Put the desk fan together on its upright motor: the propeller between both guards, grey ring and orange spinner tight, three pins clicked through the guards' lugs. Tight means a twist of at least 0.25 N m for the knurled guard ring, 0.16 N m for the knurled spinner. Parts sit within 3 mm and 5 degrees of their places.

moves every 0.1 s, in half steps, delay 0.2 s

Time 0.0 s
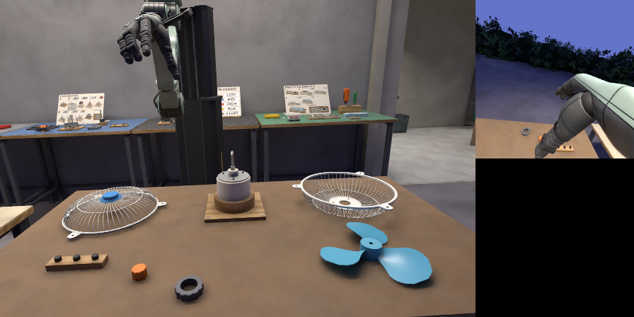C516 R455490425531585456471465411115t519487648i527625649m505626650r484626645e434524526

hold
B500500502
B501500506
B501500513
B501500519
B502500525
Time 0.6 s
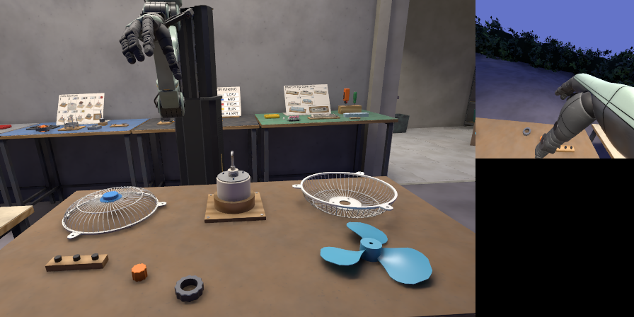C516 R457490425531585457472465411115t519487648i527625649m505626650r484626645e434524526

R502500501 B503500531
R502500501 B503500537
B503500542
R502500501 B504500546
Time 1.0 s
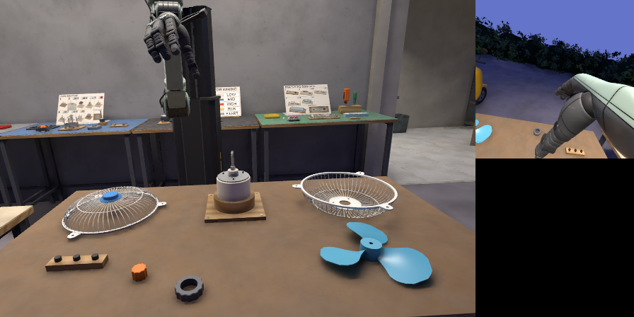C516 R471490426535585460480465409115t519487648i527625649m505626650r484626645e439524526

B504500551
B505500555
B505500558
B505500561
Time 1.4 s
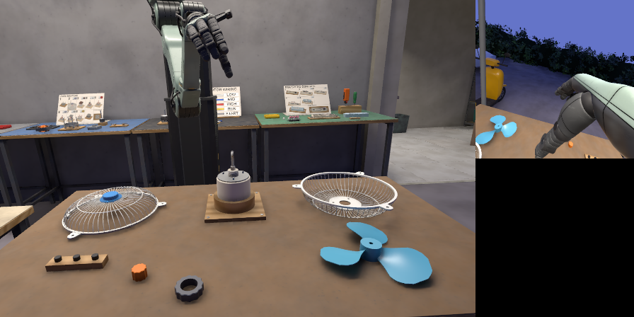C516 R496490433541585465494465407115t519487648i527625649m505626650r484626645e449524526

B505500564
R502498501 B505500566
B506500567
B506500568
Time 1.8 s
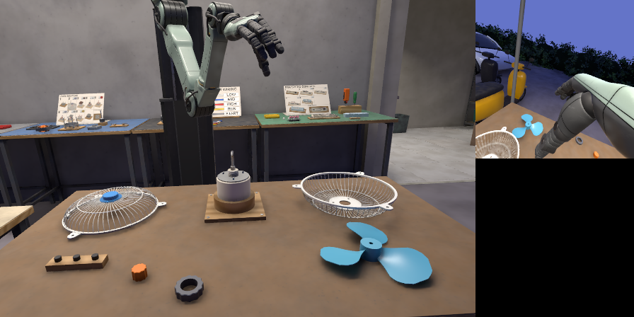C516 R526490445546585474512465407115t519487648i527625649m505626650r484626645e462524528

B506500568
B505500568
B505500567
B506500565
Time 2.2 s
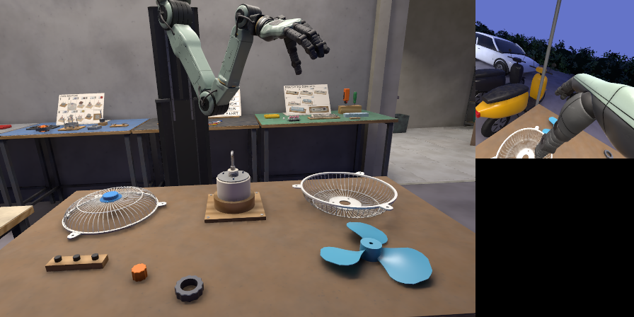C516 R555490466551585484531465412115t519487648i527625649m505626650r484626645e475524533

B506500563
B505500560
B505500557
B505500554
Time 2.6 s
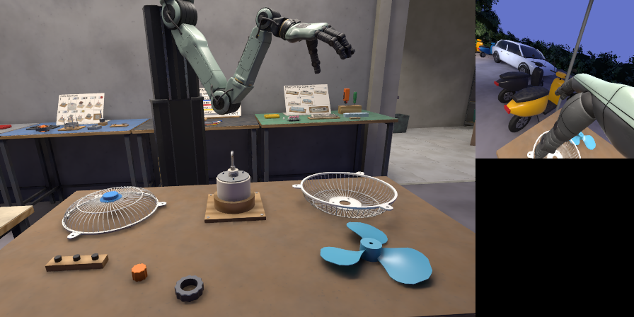C516 R579490490553585494548465419115t519487648i527625649m505626650r484626645e487524541

B504500550
B503500544
B503500539
R498500498 B503500534
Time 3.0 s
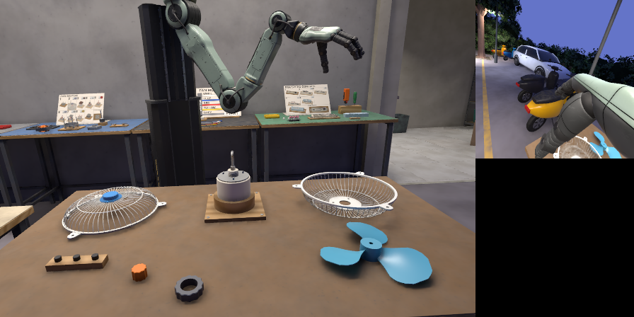C516 R594490514553585503560465428115t519487648i527625649m505626650r484626645e495524549

B503500529
R500500498 B502500523
B502500517
R498498498 B501500510
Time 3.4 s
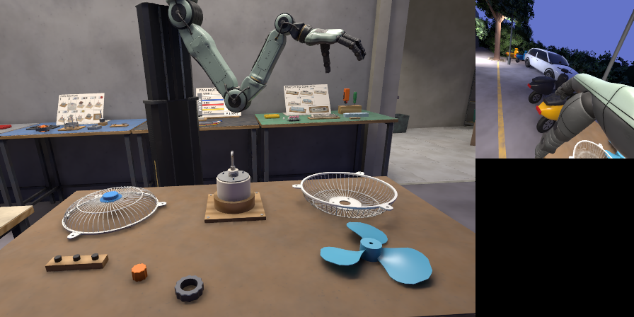C516 R601490529553585508567465435115t519487648i527625649m505626650r484626645e500524555

hold
B508500500
B521500499
R506504494 B534500501
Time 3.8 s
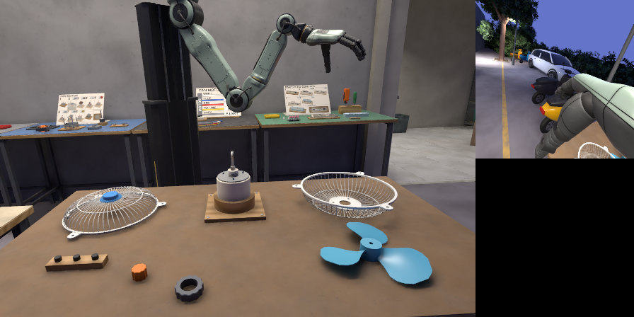C516 R602489533552585509569465436115t519487648i527625649m505626650r484626645e501524557

B541500502
B541500501
R500500500 B533500501
B520500501
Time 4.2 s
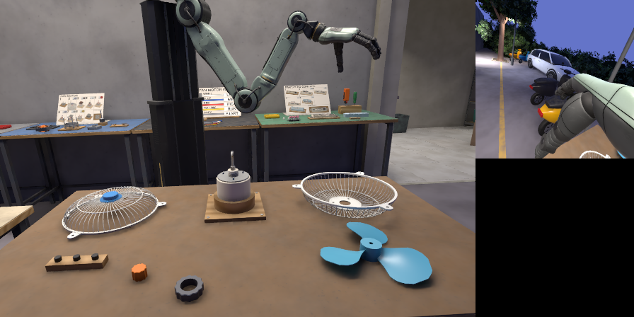C516 R613490520552585510568465436115t519487648i527625649m505626650r484626645e510524547

hold
hold
hold
hold
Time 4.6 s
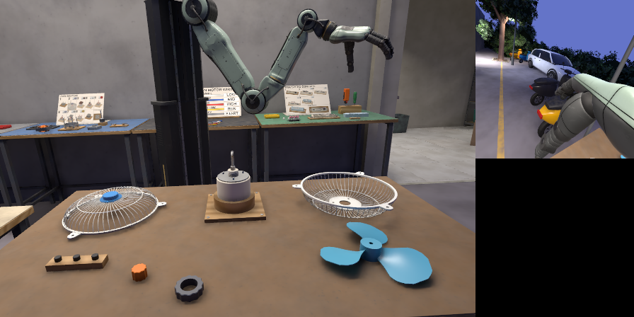C516 R618490516552585510569465437115t519487648i527625649m505626650r484626645e517524540

hold
hold
hold
hold
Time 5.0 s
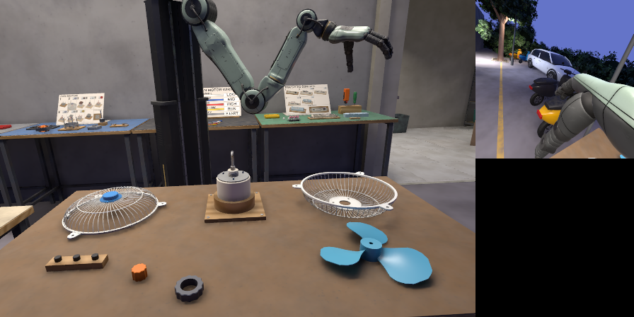C516 R618490516552585510569465436115t519487648i527625649m505626650r484626645e516524540

hold
hold
E495500
E476500
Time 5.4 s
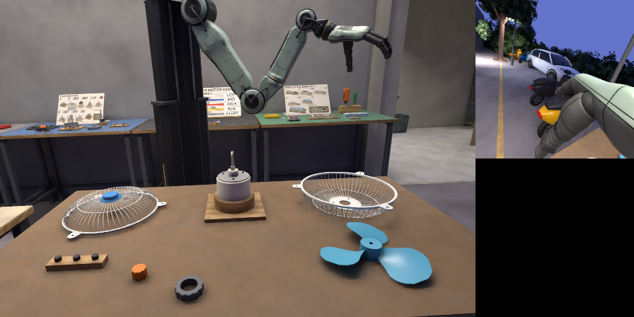C516 R618490516553585510569465436115t519487648i527625649m505626650r484626645e516524540

E447500
E414500
E385500
E364501
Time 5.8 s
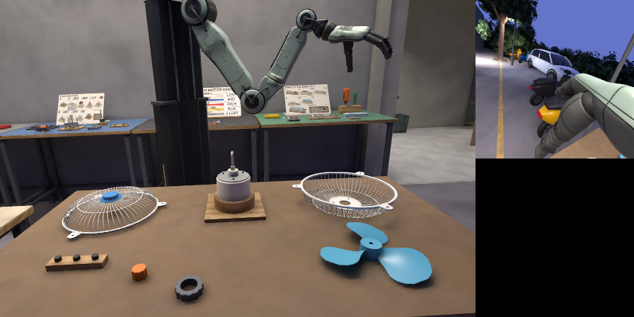C516 R618490516553585510569465436115t519487648i527625649m505626650r484626645e516524540

E352501
E350501
E359500
E378500
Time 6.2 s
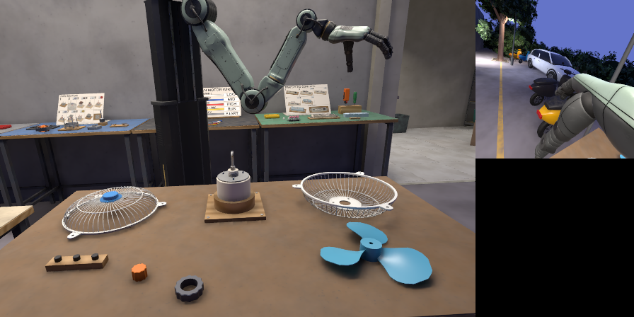C516 R618490516552585510569465436115t519487648i527625649m505626650r484626645e516524540

E406500
E440500
hold
hold
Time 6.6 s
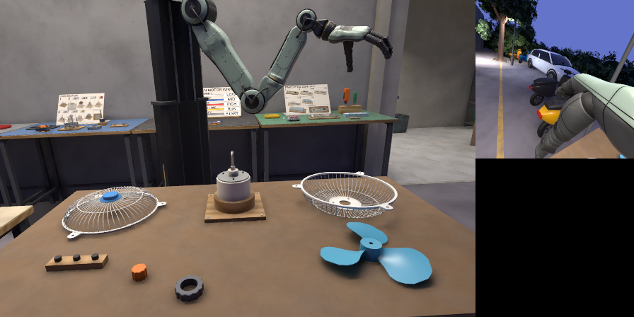C516 R618490516552585510569465436115t519487648i527625649m505626650r484626645e516524540

hold
hold
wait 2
R494508489502504502500t500501500i500499500m500499500r500499500
R484516477505510505500t500504501i500496501m500496500r500496500
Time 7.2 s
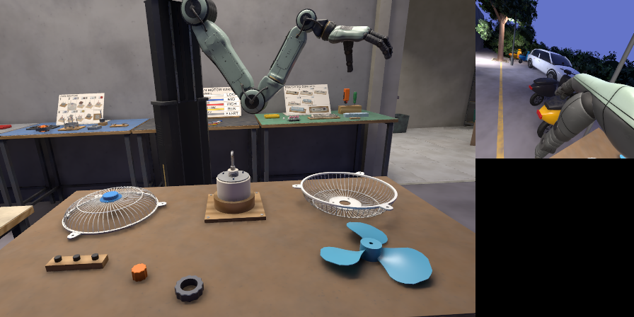C516 R618490516552585510569465436115t519487648i527625649m505626650r484626645e516524540

R473530459511518508500t500507501i500493501m500493500r500493500
R464540441514526511500t500509501i500491500m500490500r500491500
R458546431516530511500t500510500i500490500m500490500r500490500
R456548431516530511500t500510500i500491500m500490500r500490500
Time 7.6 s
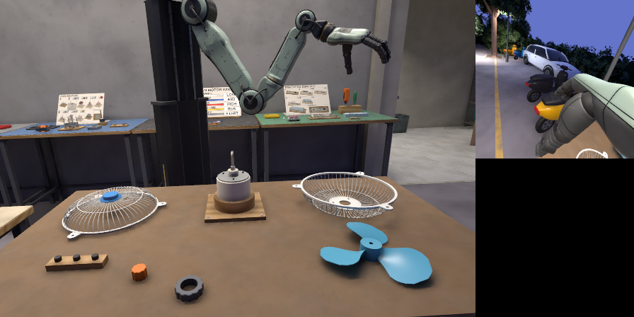C516 R614493511550586509565470430110t520491648i527620650m505621650r484622645e515524539

R456550431516530511500t500510500i500491500m500490500r500490500
R458548429519530509500t500510500i500490500m500489500r500489500
R458550429519530507500t500511500i500490500m500489500r500489500
R456550429519530507500t500510500i500490500m500489500r500489500
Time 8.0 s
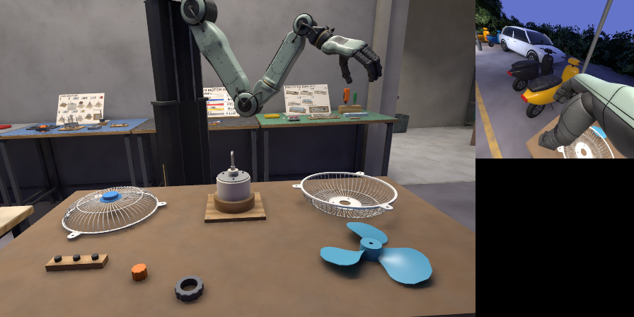C516 R606503497546588510551483416087t520503649i527609650m505610650r484610645e510526535

R454548431519530506500t500510500i500489500m500490500r500490500
R454548431519532506500t500509500i500489500m500490500r500490500
R456550431520532504500t500509500i500489500m500489500r500490500
R456550429518530501500t500509500i500495500m500495500r500495500
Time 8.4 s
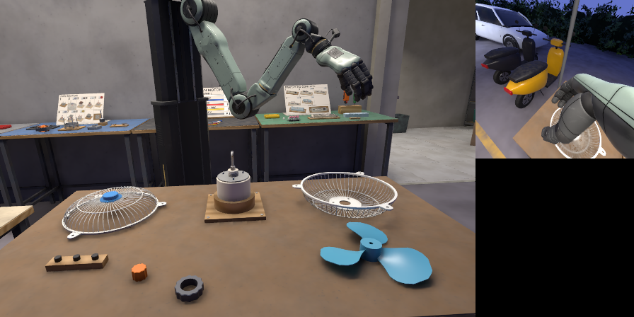C516 R596514482544589514530499405060t520516649i527595650m505595650r484596645e505527531

R454550429518530501500t500503500i500496500m500495500r500495500
R454550431520532502500t500504500
R454550431518532499500t500503499i500497499m500498499
R454548431519530497500t501511498i500493499m500497499
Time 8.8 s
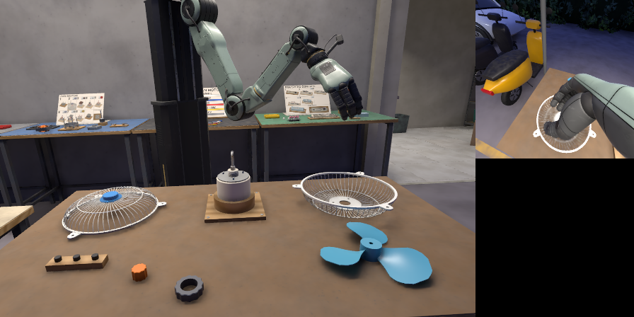C516 R586525466546587517507515401038t520527649i527584650m505585650r484585645e501528526

R454548431519530495500t499500500i500499500m500501500
R454550431519532495500t500504499i500498500m500499500
R453552433517532495500t499496501i500503501m500501501
R454550431518532493500
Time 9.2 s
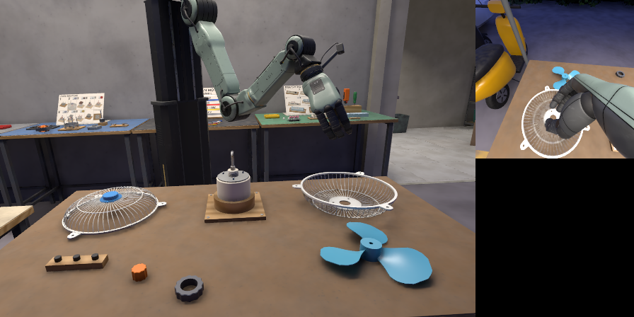C516 R575537449553583519482533407026t520534648i527578649m505581649r484582645e496528521

R454548431518532491500t500497501
R453550433516532491500i500501500
R453554435514532490500
R456558439514530490500
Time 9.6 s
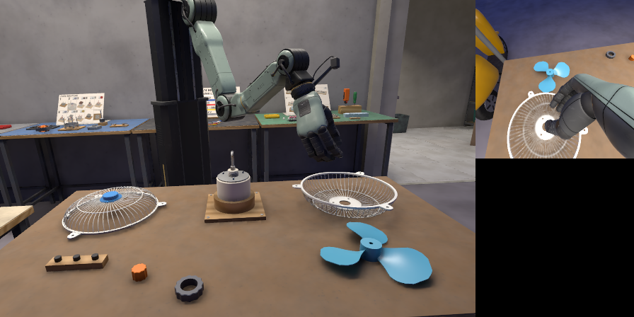C516 R565549433562577517463548420032t519531649i527581650m505582650r484582645e492527515

R464570451512524492500
R474578463507518493500
R484564477503512496500
R490542488500508498500
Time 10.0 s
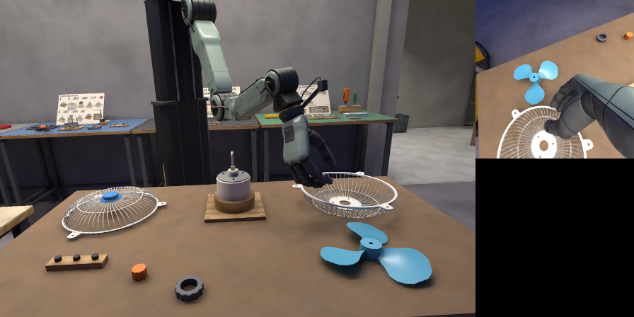C516 R556562420570570512452559435032t520530649i527582650m505582650r484582645e488526510

R496520497
R500506500
hold
hold
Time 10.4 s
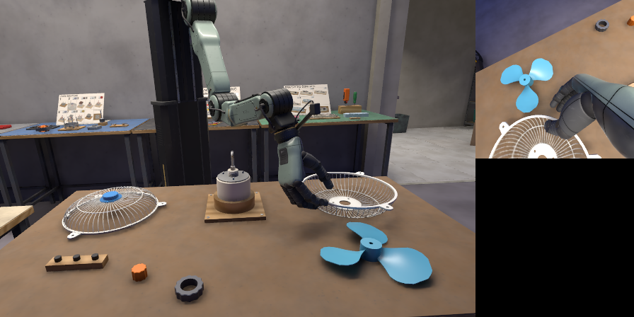C516 R553572416573568509450562440032t520530649i527582650m505582650r484582645e487526510

R504506503
R509516508500498500500
R514526511500496500500
R516534513500494500500
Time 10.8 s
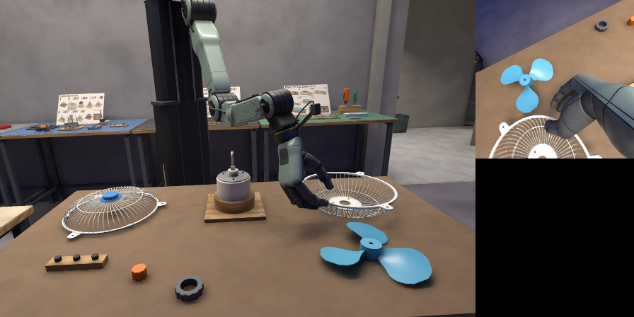C516 R553573416573568509449562440032t520530649i527582650m505582650r484582645e487526510

R515538509
R511536504t500503500i500497500m500498500r500498500
R508524501t500506500i500494500m500494500r500495500
R504514501i500493500r500495500
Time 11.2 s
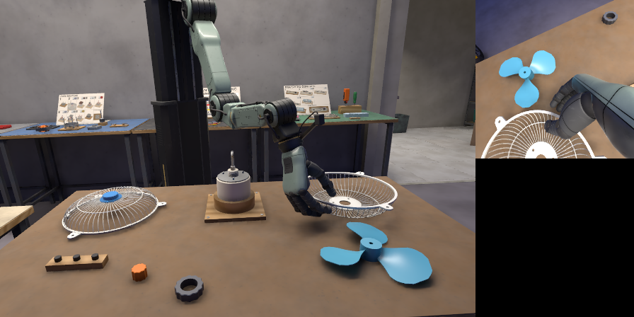C516 R557580419572568511452562438032t520530649i527582650m505582650r484582645e488526511

R502506500t500505500i500493500m500494500r500495500
Rt500505500i500493500m500494500r500495500
Rt500505500i500493500m500494500r500495500
Rt500505500i500493500m500494500r500495500
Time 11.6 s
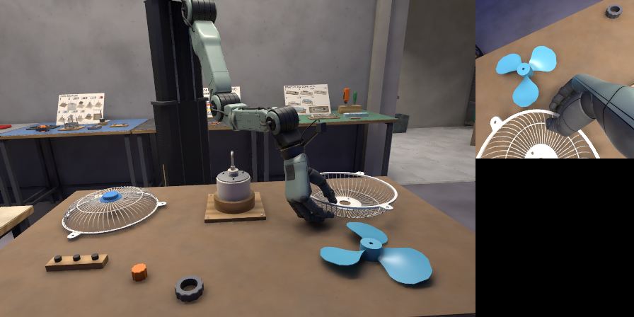C516 R558584419573568511452562438019t520537649i527574650m505576650r484577645e488526510

Rt500505500i500493500m500494500r500495500
Rt500505499i500494499m500494499r500495500
Rt500505500m500497499r500495500
Rt500505499i500496499r500493500
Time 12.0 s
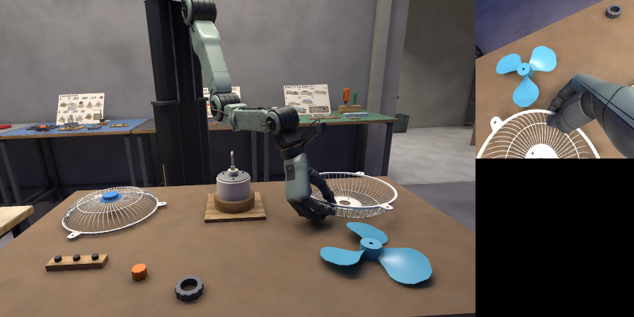C516 R558584419573568511451562438005t520543649i527565651m505568650r484570646e488526510

Rt501513495i500492497m500496498r500491500
Rt502521492i499487495m500493497r500496498
Rt503523491i499487495r501495498
Rt503524491i499487495r501496498
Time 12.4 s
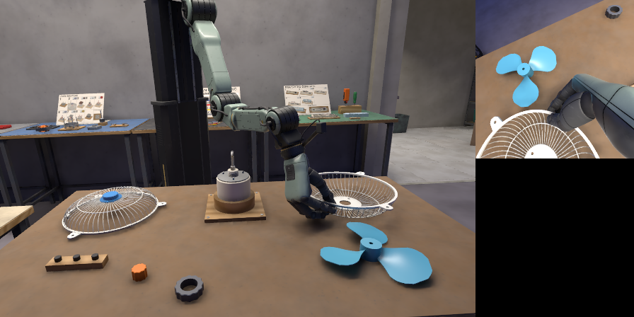C516 R558584419572568511451562438001t519544649i527562650m505566650r483564647e488526511

Rr501497499
hold
R500498502
R500488502e500488500
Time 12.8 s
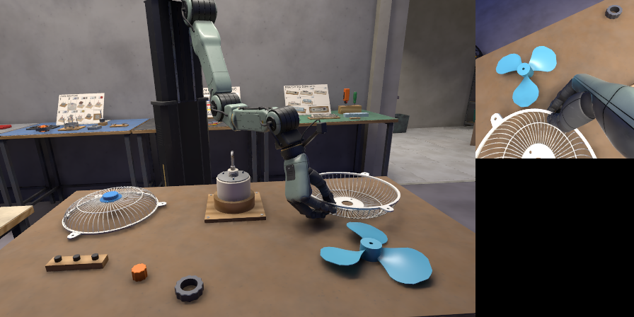C516 R558584419572568511451561438000t520545649i528561650m505565650r484563646e488526511

R500472500e500472498
R500460500e500460498
R500458500e500456498
R500464500e500462498
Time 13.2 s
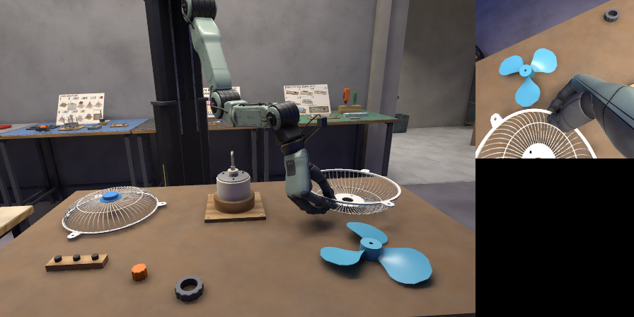C516 R558580419572568511451561438000t520545649i528561650m505565650r484563646e488523511

R498480500e500480498
hold
R500500500
hold
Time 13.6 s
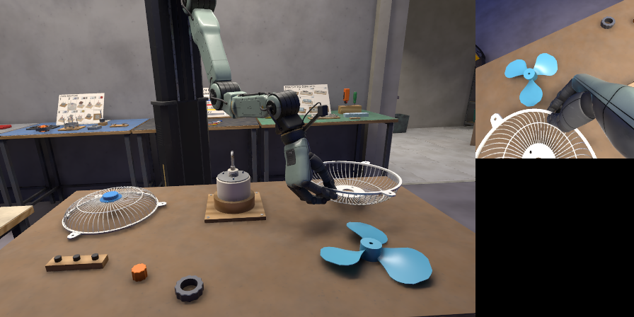C516 R558574419572568511451561438000t520545649i528561650m505565650r484563646e488516511

hold
R487488502
R473478503502502498500
R455462504502504498500
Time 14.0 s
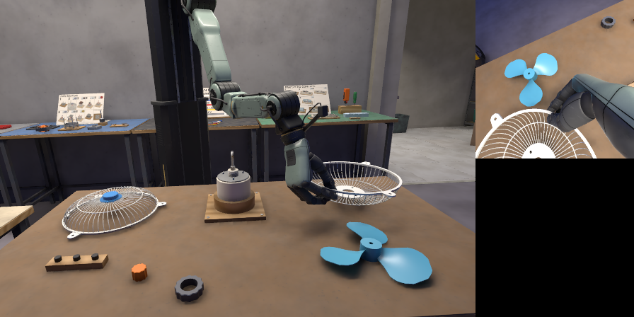C516 R558574419572568511451561438000t520545649i528561650m505565650r484563646e488516511

R436448505502506498500
R426440507500506498500
R421438508500506498500r500496498
R421438508502506498500
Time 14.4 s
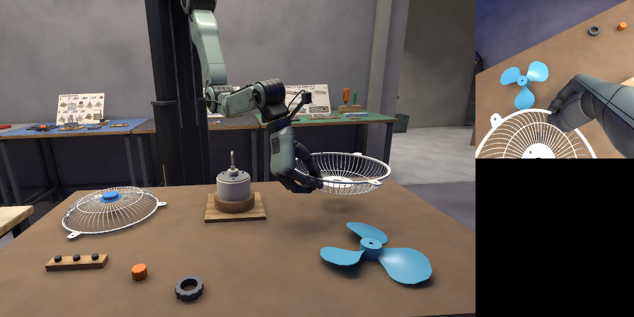C516 R546565420573568508449561440000t520545649i528561650m505565650r484563646e484519514

R422436506502506500500
R422438506502504500500
R422438506502504498500
R419442508502506498500
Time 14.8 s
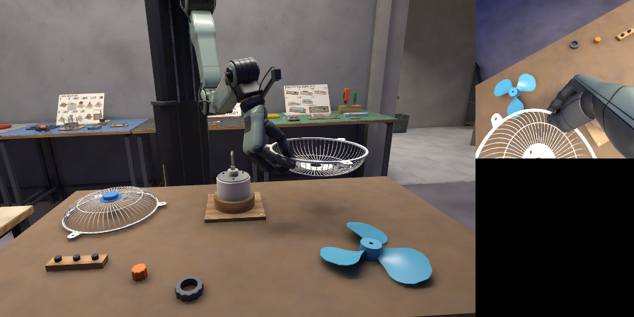C516 R531552421573568504446561442000t520545649i528561650m505565650r484563646e477521518

R415446507502506498500
R411452506502506498500
R409456508502508500500
R407466508502508500500
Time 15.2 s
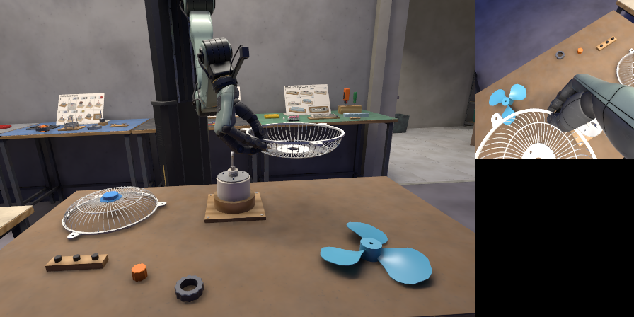C516 R511538423573568500443561445000t520545649i528561650m505565650r484563645e472522518

R403478507502508498500
R401492509500508498500
R401504509500508500500
R405512509502508500500
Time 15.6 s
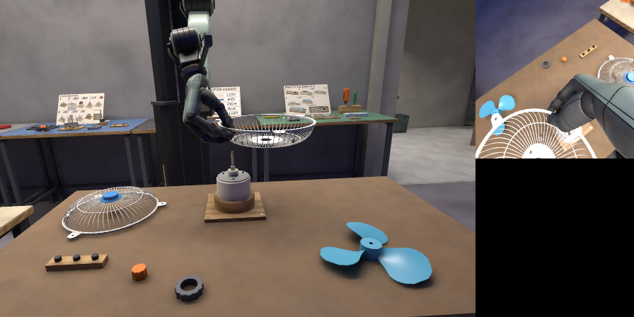C516 R490532424573568496440562449000t520545649i528561650m505565650r484563645e465522518

R413516509502506498500
R436512507500504500500
R461508503500504500500
R484502501
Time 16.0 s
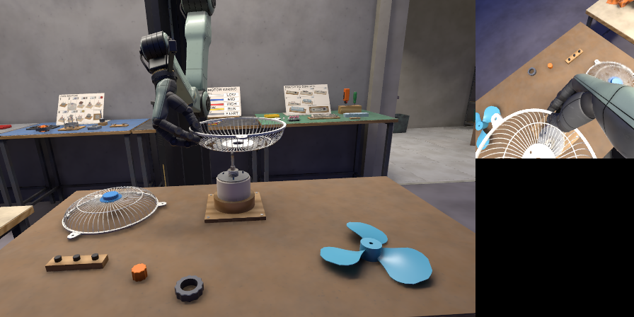C516 R470535426573568492437562452000t520545649i528561650m505565650r484563645e459523521

hold
R500498500
hold
hold
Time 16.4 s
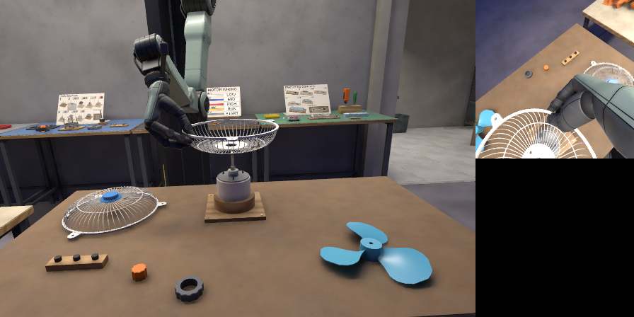C516 R466536426573568491437561453000t520545649i528561650m505565650r484563645e458523522

R500500500
hold
R500502500500502498500
R500510502500504498500
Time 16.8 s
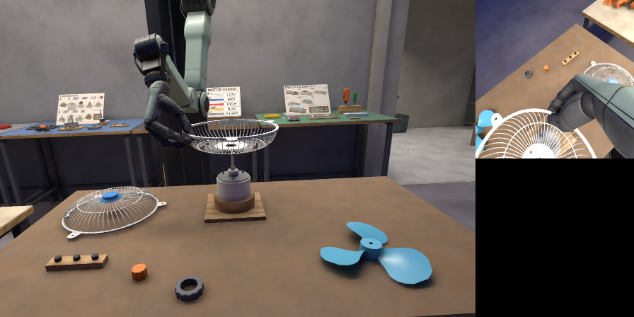C516 R466536426573568491436561453000t520545649i528561650m505565650r484563645e458523522

R500532502
R500556500
R500566500
R500562502
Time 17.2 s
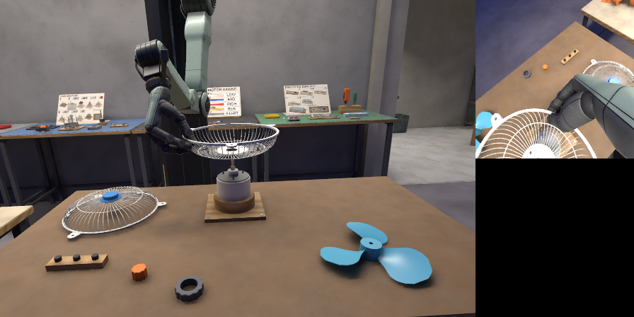C516 R466541426573568490436561454000t520545649i528561650m505565650r484563645e458524524

R500548502
R500534502t504523491i498486494m501496498r501495498
R500526500
R500522500
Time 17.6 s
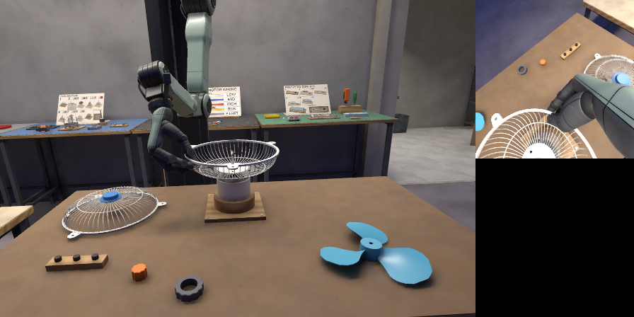C516 R466553426573568490436562454000t520545649i528561650m505565650r484563645e459526529

R500516500
R500510502
Ri500487495
R500500500
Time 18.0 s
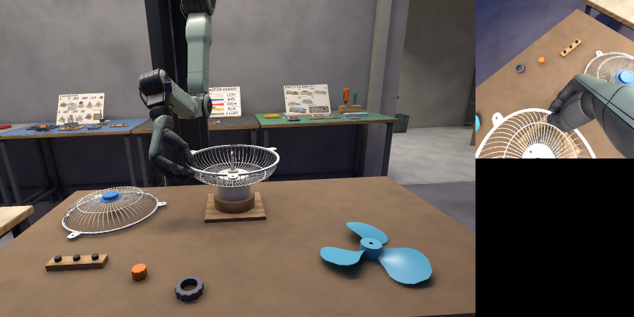C516 R466558426573568490436562454000t520545649i526561650m506564649r484562645e459526531

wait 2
R500500500500500500500t503518494i499490496m500498499r500497499
Rt501506498i500496499m500499500r500499500
Rt500499500i500501500m500501500r500501500
hold
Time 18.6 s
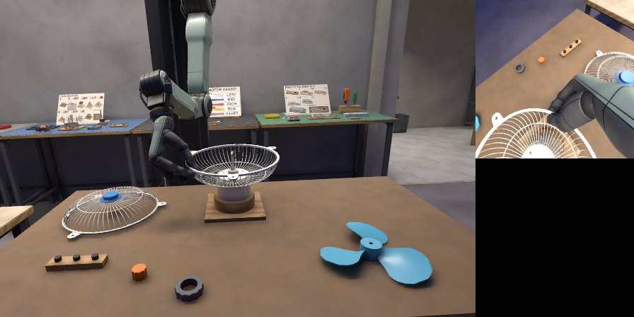C516 R466558426573568489436561454000t520545649i527562650m506564649r484562645e460526531

Ri500505501m500501500r500501500
Rt500501499i500504500m500502500r500502500
Rt500499499i500506500m500503500r500503500
Rt500495499i500513499m500507500r500508500
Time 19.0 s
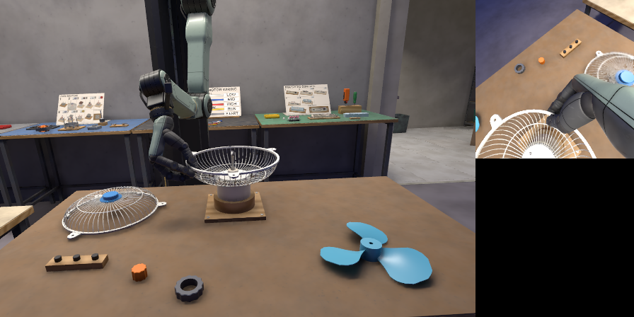C516 R466558426573568489436561454003t519541649i527560650m505565649r484563645e460526531

Rt500491499i500517499m500509500r500512500
Rt500492500i501513500m500508500r500511500
Rt500497500i501505500r500507500
Rt500501500
